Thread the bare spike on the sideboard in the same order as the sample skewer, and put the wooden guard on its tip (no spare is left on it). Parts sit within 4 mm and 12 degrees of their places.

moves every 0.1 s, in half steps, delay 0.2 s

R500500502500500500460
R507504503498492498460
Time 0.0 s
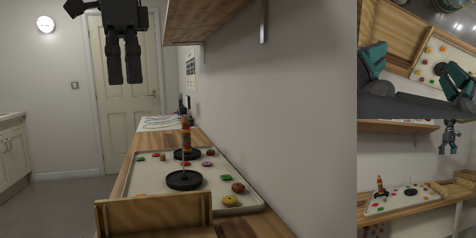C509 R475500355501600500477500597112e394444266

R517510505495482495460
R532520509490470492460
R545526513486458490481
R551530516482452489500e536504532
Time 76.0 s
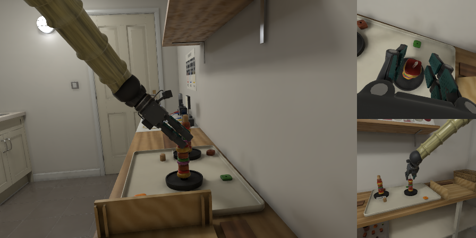C509 R501545426570571508511500401050e420434332

R543460517500496500500e502502502
R572484530500488502494e526526508
R584510540501478504500e538542510
R575522548501470504500e544550509
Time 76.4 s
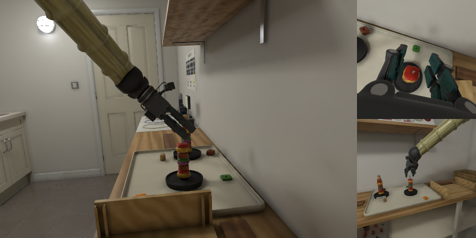C509 R505538427570571509512500401050e419433332

R558526555498466502500e546554510
R549530561498464502500e545556513
R542536566501464504500e545562515
R534536569501464504500e545568515
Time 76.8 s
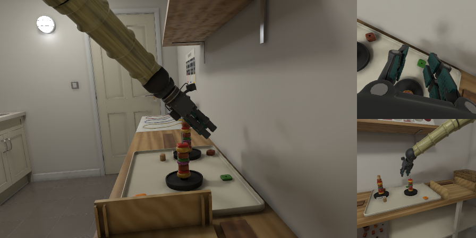C509 R521542437565573521531500405044e428443335

R525534573500464502500e545572517
R517534576498464502500e545578517
R512534579498464502500
R508534580498464502500
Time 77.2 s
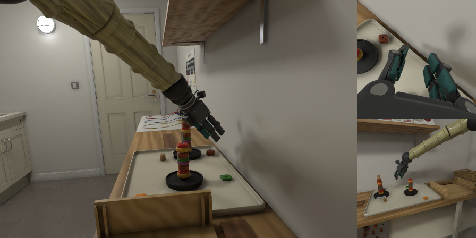C509 R529549452555575536555500416044e438457339

R502532583498464502500
R498532585498464502500
R499534589500470502500e529588548
R501534587500480502500e521578561
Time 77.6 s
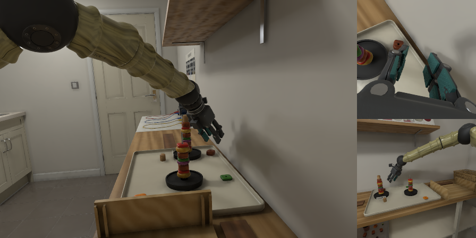C509 R531557469542578547575499434044e447475345

R500528573500490500500e510556557
R501520553e505540542
R500510526e501520518
R499502508e501506506
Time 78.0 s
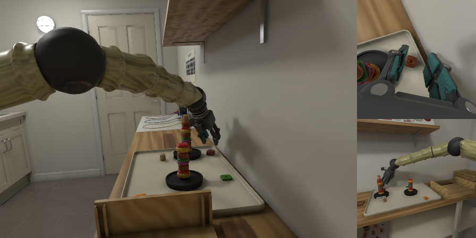C509 R531564487532579552585500447044e451491357

Re500498498
hold
R500500500
R504506499500504500500
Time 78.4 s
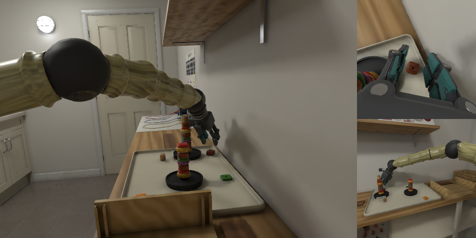C509 R531565490533579552585500447044e451494360

R506514499500508500500
R504524499500506500500
R500530500500504500500
R500534500
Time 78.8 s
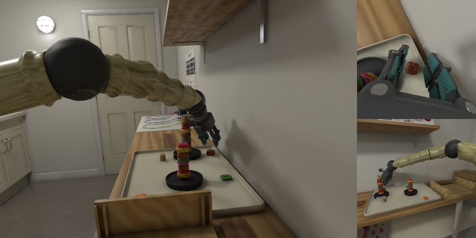C509 R532566490534579551583500444044e451493361

R498532502
R498524500
R500514500
R500506500
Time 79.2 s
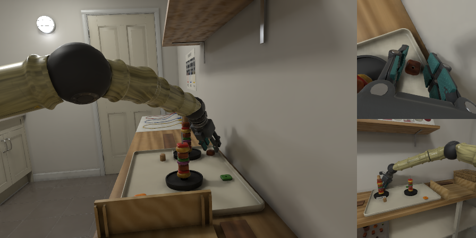C509 R532574490535579551582500443044e452496362

hold
hold
hold
R500498500500500500488
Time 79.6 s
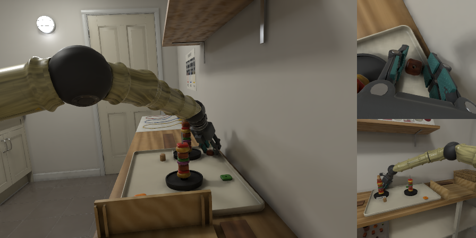C509 R532576490535579551582500443044e452496362

hold
hold
hold
R498490498500500500497
R497472494
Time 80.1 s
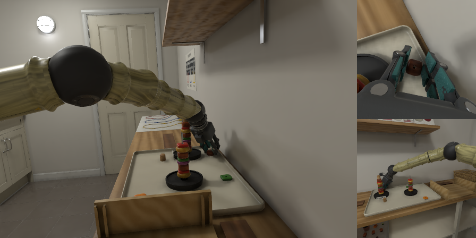C509 R532575490535579551582500443033e452496363

R493448481
R486432464500502500500e494454454
R477426447500508500500
R469428438500516500500
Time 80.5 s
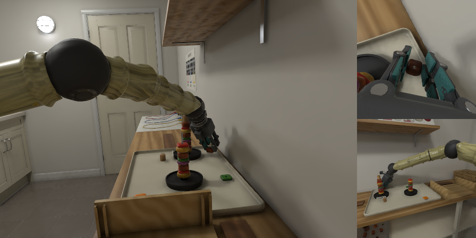C509 R532570488535579551582500443032e451492360

R463430437498524500500
R455434437498532502500
R452438435498536502500e451392472
R448442434498536502500e447400475
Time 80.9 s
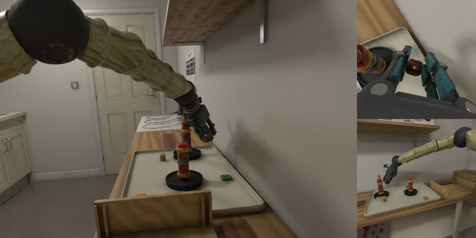C509 R526554476541578547575500434032e446474349

R444446435498536500500e442404480
R442448437498536500500
R438450438498536502500
R438454434498536502500
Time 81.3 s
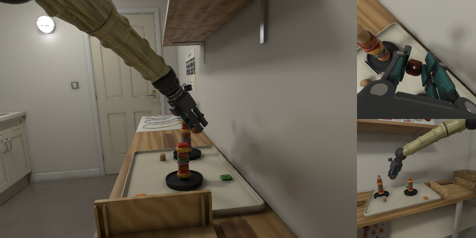C509 R515542462552578535555500417032e434451343

R437458430496536501500e440430482
R439464427496536501500e444440479
R448476422498534502500e449450472
R459488414498528502500e457462463
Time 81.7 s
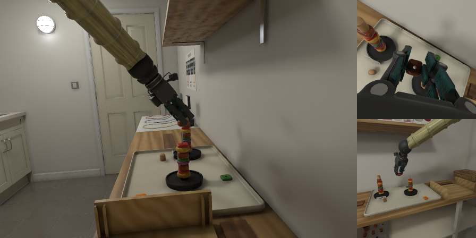C509 R501531447559578520532500405032e421434338

R474500419498518502500e471478458
R489506437498510500500e483492462
R499508460
R501504484
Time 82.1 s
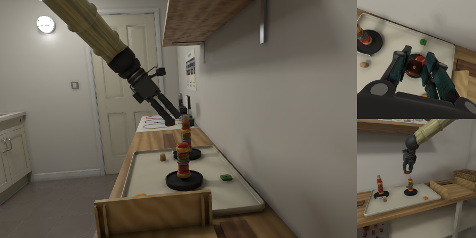C509 R492528430561579509513501401032e411425330

hold
hold
hold
R516500501
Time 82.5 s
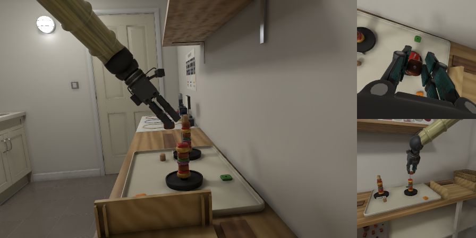C509 R492529425562578507511500401032e410425327

R531502503
R539504505
R538506506
R527504503
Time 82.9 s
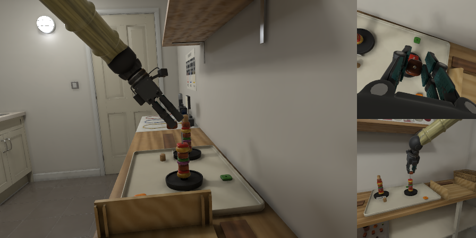C509 R495529425561579507511500401032e412426328

R514504502
R506506501e510508498
R500510502
R500516500
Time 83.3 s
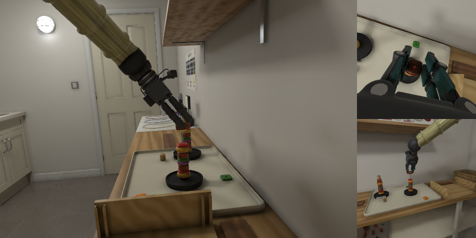C509 R502530426561579506511500401032e414428330

R498520500
R498524500
R500532500
R500536500
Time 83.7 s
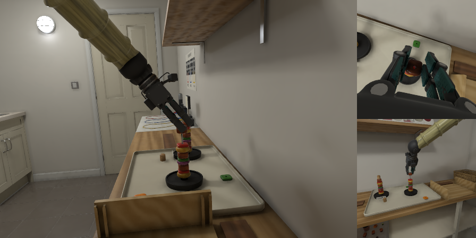C509 R502533426561579507511500401032e416430330

R500532500e513514506
R500520498e511510502
R500512498500500500515
hold
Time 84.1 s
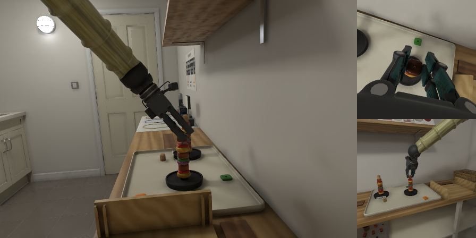C509 R502541426561579507511500401032e418432332

hold
hold
hold
hold
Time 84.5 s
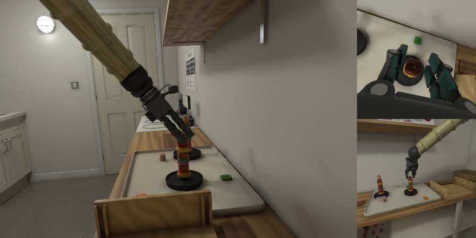C509 R502542426561579507511500401047e419432332

R480480499
R459460499500500500495
R436442505e458464483
R426442517e456462491
R431468546e470470527
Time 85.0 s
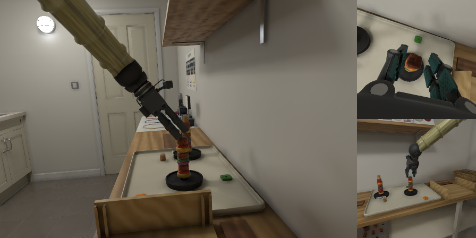C509 R496537426562578507511500401043e416429331

R442498575e489484565
R461522594e507500588
R478536597e519514596
R488546595e523524599
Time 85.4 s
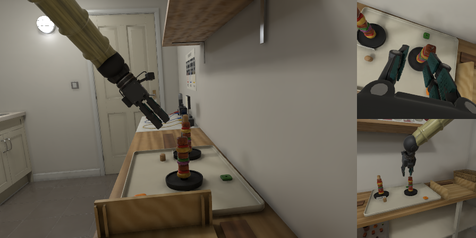C509 R482532437562578507511500401042e409423336

R494550594e523530598
R496554594e523536596
R497560590e524542593
R500568581e524548589
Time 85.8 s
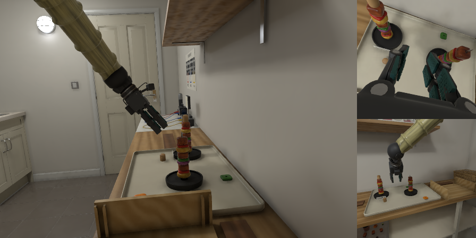C509 R480542458561579506511500401042e414427358

R502574571e522552583
R501580555e522552569
R503580538502500500500e520548557
R501572520e517540542
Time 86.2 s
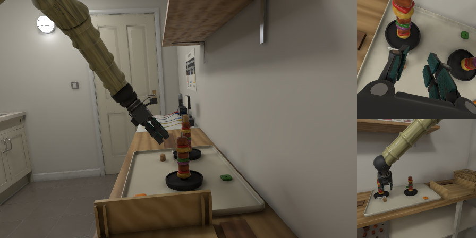C509 R480557475561579506511500401042e419437377

R499560508e515532528
R500544500e511524516
R500530498e506516511
R500516500
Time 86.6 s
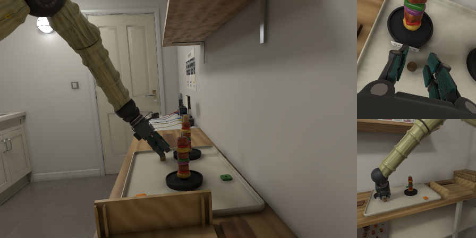C509 R480572479561579507510500401042e422447387

hold
R500500500
hold
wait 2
R501500504
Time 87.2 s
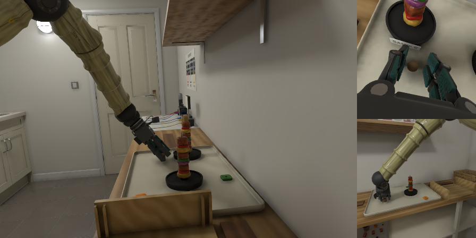C509 R480575479561579507511500401042e423449389

R501500506500500500479
hold
R500498502
hold
R500496500500500500497
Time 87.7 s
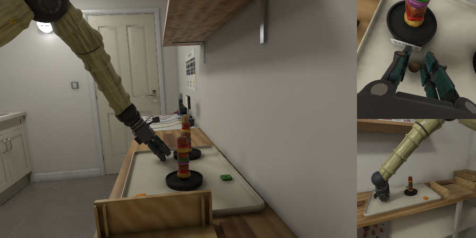C509 R480575480561579507511500401023e423449389

R501482496
R502464487
R506444466e492466455
R511434445e493458434
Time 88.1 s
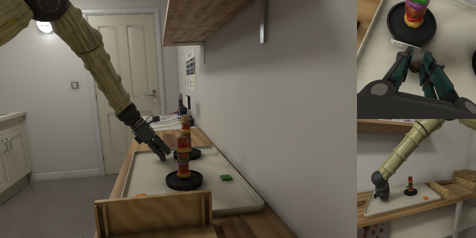C509 R481573480561579507511500401023e423448389

R514434431e491454422
R515436424e488456419
R517440422e486460417
R517442420e485464415
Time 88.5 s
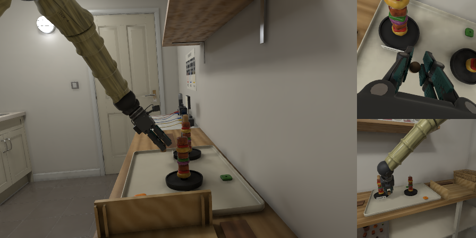C509 R483560469561579507511501401023e421439376

R517444420e483466416
R517442420e481470414
R517442420e479474414
R519442420e477476415
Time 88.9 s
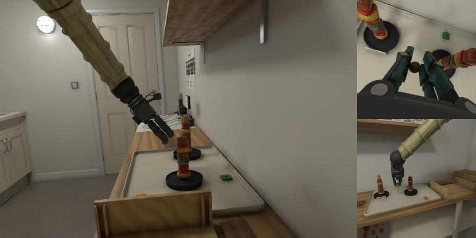C509 R486547452561579507511501401023e417431357

R517444422e478480417
R516448428e478484421
R513458443e481490438
R509470458e484494456
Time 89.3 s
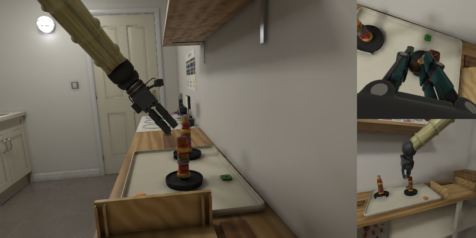C509 R490535434561579507511501401023e413426338

R504486479
R501496494
hold
hold
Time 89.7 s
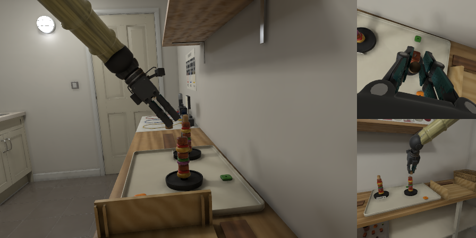C509 R492528425561579507511501401023e409424328

R517500503
R533500504
R539504505
R538506506e521518506
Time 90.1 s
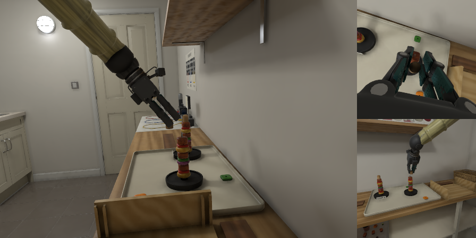C509 R493528425561579507510500401023e410424328

R525504504
R514504502
R504508501
R500512502
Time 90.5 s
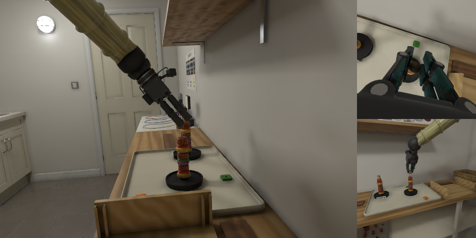C509 R501529426561579507510500401023e414428329

R500516502
R500516500
R498516500
R498518500
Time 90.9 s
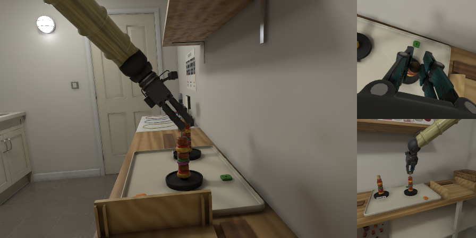C509 R502532426561579507510500401023e415428331

R500514500
R500510500500500500515
hold
hold
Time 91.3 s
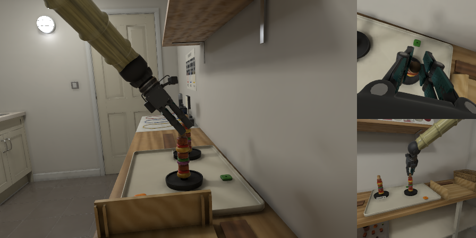C509 R502535426561579507511500401023e416429332

hold
hold
hold
R486484498e492494489
R469466497e479482481
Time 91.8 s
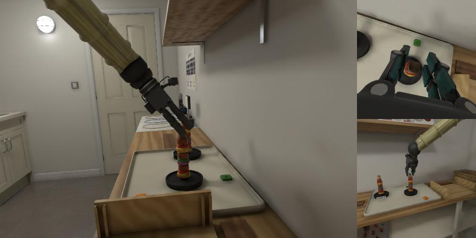C509 R502536426561579507511500401038e416429332

R454450494e465470476
R442442492e456466471
R435440487e450464466
R431444486e447466464
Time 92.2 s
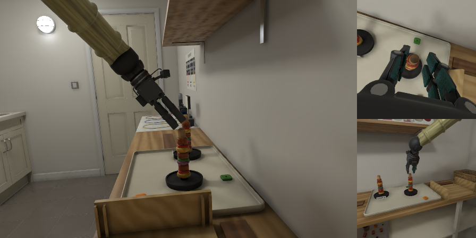C509 R494528425561579507511500401038e411426329

R429452490e451468472
R429462498e456472481
R441472502e466478490
R460482503e477486494
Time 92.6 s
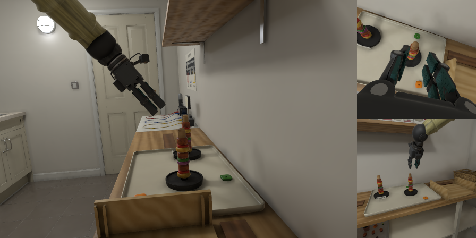C509 R479517422562578507511501401038e400418322

R480492501
hold
hold
hold
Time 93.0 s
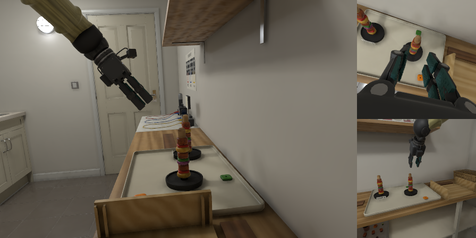C509 R472513423561579507511500401038e395415320

hold
hold
hold
hold
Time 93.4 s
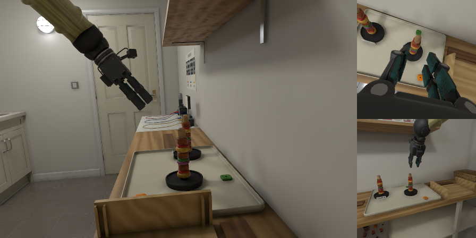C509 R472513423561579507511500401038e395415320

hold
hold
hold
hold
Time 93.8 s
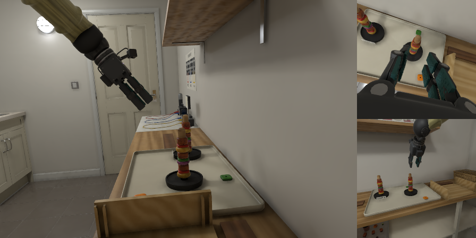C509 R472514423561579507511500401038e395415320

done
